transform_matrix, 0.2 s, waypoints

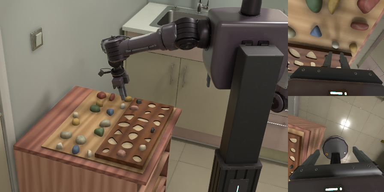R 374 -44 983, 0 0 -100, 0 -100 0, 110. L 438 427 878, -7 -25 -97, 95 -31 1, 25. Base. Camera -1308 551 1915, 85 -11 -51, -10 -99 5
right matrix: 1.000 0.000 -0.002 0.374 0.000 -1.000 -0.002 -0.044 -0.002 0.002 -1.000 0.983; gripper: 0.110
left matrix: 0.299 0.952 -0.073 0.438 0.919 -0.307 -0.246 0.427 -0.257 0.006 -0.967 0.878; gripper: 0.025
base: 0.000 0.000 0.000

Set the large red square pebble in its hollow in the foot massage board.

right matrix: 1.000 0.000 -0.003 0.373 0.000 -1.000 -0.002 -0.044 -0.003 0.002 -1.000 0.983
left matrix: 0.456 0.889 -0.042 0.471 0.884 -0.458 -0.092 0.463 -0.101 0.005 -0.995 0.877; gripper: 0.052
